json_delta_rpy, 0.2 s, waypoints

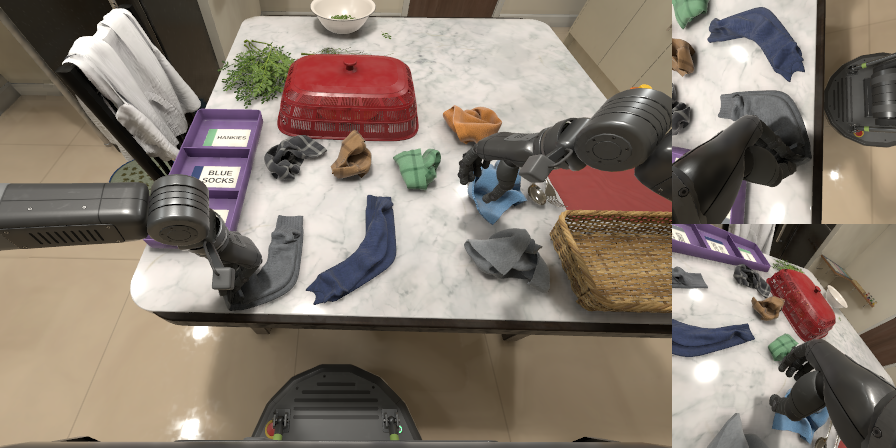R 464 -262 141, 0 0 -100, 86 50 0, 36, tips 15 21 124, 21 73 125, 4 72 125, -12 73 121, -28 75 110. L 312 197 34, -29 41 -86, -51 70 50, 0, tips 17 -34 125, 22 -49 125, 4 -45 125, -13 -47 122, -27 -49 109. Base. Head 0 52. Camera 107 -1 560, 55 0 -84, 0 -100 0

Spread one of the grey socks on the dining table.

{"right": {"position": {"x": 0.0, "y": 0.0, "z": -0.1}, "grip": 0.37, "thumb": {"thumb_x": 0.1, "thumb_y": -0.1, "thumb_z": 0.0}, "index": {"index_x": 0.0, "index_y": 0.1, "index_z": 0.0}, "middle": {"middle_x": 0.0, "middle_y": 0.1, "middle_z": 0.0}, "ring": {"ring_x": 0.0, "ring_y": 0.1, "ring_z": 0.0}, "little": {"little_x": 0.0, "little_y": 0.2, "little_z": 0.0}}, "left": {"position": {"x": -1.0, "y": -1.4, "z": 1.1}, "rotation": {"roll": 4.7, "pitch": 3.7, "yaw": -2.3}, "thumb": {"thumb_x": 0.0, "thumb_y": -19.6, "thumb_z": -6.9}, "index": {"index_x": -2.4, "index_y": 10.5, "index_z": -4.2}, "middle": {"middle_x": 0.9, "middle_y": 2.1, "middle_z": -1.1}, "ring": {"ring_x": 0.1, "ring_y": -0.7, "ring_z": -0.1}, "little": {"little_x": 0.1, "little_y": 0.0, "little_z": 0.0}}, "base": {"forward": -0.2, "left": 0.2, "turn_left": 0.0}, "head": {"pan": -0.1, "tilt": -0.1}}
